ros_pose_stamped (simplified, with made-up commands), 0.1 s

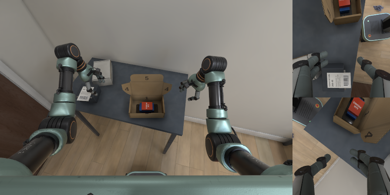R 553 -227 948, 10 21 -97, 85 49 19, 48, tips 0 -35 146, 12 29 147, -12 30 147. L 590 271 967, 3 -25 -97, -98 17 -7, 74, tips 0 49 146, 12 -41 147, -12 -41 147. Base. Head 0 55. Camera 127 0 1523, 57 0 -82, 0 -100 0
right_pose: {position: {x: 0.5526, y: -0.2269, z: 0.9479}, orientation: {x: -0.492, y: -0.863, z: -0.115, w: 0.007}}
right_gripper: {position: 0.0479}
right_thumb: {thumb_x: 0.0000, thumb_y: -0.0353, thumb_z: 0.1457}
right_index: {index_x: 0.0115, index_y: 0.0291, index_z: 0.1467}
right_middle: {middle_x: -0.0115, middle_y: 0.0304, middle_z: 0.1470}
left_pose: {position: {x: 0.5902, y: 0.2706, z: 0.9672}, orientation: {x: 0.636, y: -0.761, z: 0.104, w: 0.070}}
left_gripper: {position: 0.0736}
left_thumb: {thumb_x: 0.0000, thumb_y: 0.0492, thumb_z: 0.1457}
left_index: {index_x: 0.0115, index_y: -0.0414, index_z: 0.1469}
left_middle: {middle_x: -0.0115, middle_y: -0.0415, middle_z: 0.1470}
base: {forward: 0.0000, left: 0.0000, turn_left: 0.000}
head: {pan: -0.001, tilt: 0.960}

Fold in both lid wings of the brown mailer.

right_pose: {position: {x: 0.5845, y: -0.1957, z: 0.9732}, orientation: {x: -0.597, y: -0.786, z: -0.147, w: 0.066}}
right_gripper: {position: 0.0405}
right_thumb: {thumb_x: 0.0000, thumb_y: -0.0333, thumb_z: 0.1447}
right_index: {index_x: 0.0115, index_y: 0.0261, index_z: 0.1467}
right_middle: {middle_x: -0.0115, middle_y: 0.0264, middle_z: 0.1460}
left_pose: {position: {x: 0.6063, y: 0.2157, z: 0.9833}, orientation: {x: 0.667, y: -0.725, z: 0.132, w: 0.110}}
left_gripper: {position: 0.0547}
left_thumb: {thumb_x: 0.0000, thumb_y: 0.0402, thumb_z: 0.1457}
left_index: {index_x: 0.0115, index_y: -0.0294, index_z: 0.1469}
left_middle: {middle_x: -0.0115, middle_y: -0.0295, middle_z: 0.1470}
base: {forward: 0.0000, left: 0.0001, turn_left: 0.000}
head: {pan: 0.000, tilt: 0.960}
